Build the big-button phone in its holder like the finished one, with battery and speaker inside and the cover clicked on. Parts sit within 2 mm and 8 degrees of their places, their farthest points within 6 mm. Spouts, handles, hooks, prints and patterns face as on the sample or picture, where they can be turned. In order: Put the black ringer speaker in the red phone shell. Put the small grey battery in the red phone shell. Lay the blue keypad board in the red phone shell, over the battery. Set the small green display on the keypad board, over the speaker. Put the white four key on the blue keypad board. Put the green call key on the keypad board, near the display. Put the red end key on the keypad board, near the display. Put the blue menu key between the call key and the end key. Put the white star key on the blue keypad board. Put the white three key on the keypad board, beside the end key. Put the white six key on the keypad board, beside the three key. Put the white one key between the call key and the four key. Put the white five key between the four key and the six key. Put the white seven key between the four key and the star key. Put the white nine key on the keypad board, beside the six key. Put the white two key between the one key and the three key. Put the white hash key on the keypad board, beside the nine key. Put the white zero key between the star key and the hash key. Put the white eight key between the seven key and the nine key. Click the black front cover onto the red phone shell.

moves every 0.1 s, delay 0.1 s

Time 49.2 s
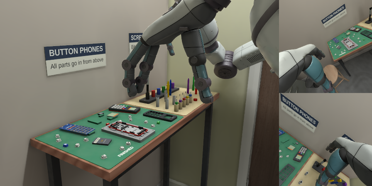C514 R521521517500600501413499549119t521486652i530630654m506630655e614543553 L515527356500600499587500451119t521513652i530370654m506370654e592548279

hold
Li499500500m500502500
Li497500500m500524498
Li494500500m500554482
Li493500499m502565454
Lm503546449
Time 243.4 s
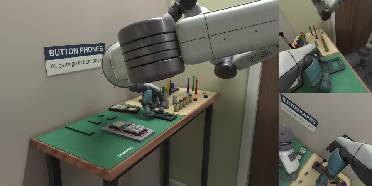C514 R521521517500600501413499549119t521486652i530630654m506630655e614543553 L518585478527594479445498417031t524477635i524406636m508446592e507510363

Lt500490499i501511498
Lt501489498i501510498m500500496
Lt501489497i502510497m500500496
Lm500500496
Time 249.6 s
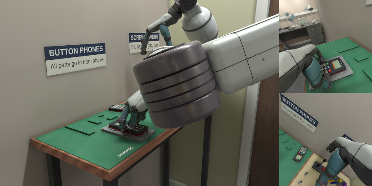C514 R521521517500600501413499549119t521486652i530630654m506630655e614543553 L493580436472594520555499584031t524477637i525407637m509444578e515520338

L500501501
hold
hold
hold
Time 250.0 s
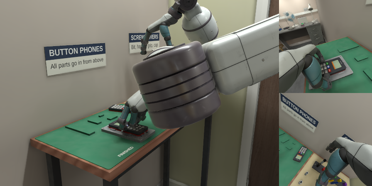C514 R521521517500600501413499549119t521486652i530630654m506630655e614543553 L493580436472594520555499584031t524477637i525407637m509444578e515521338

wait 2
L500502500t501482495i501517495m500500501
L500503500t502474491i503524491e499498501
L500507500
L500511500i504525490
L500514500t502473491
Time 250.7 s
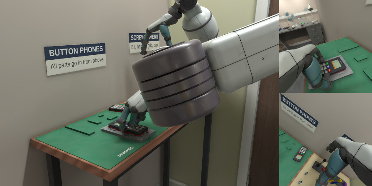C514 R521521517500600501413499549119t521486652i530630654m506630655e614543553 L492581436471594520555499584031t525477636i524406637m509444579e515520338

L500517500t501474492
L500520500
L500523500
L500523501
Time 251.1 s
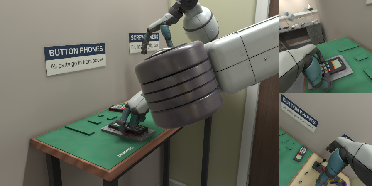C514 R522521517499600501413499549119t521486652i530630654m506630655e614543553 L492582436470593520555499584032t526477636i525406635m509444579e515521338

L500523500
L500521500
L500520500
L500515500
L500510500e499500503
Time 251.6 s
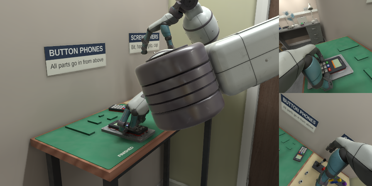C514 R522521517499600501413499549119t521486652i530630654m506630655e614543553 L493583436470593521555499584032t527478635i525406635m509444579e516522338

L500504501
L500499501
L500496500
L500496500
